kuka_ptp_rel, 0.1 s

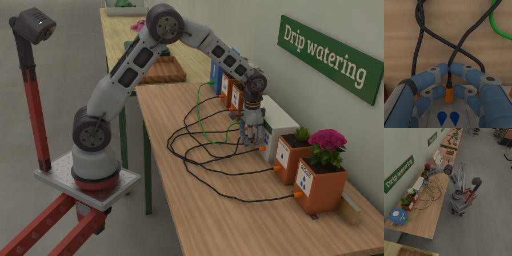R joints 46 30 99 1 48 -95, 716 -414 50, 5 -4 -100, 66 75 0, 0, tips 18 -6 147, 18 10 147, -18 13 146, -18 -11 145. Torso joints 329. Base. Camera -492 -859 777, 76 45 -47, 52 -85 4

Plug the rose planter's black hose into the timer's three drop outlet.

PTP_REL {A1 -0.02, A2 0.28, A3 -0.43, A4 -0.01, A5 0.16, A6 0.03}
GRIP(0.0)
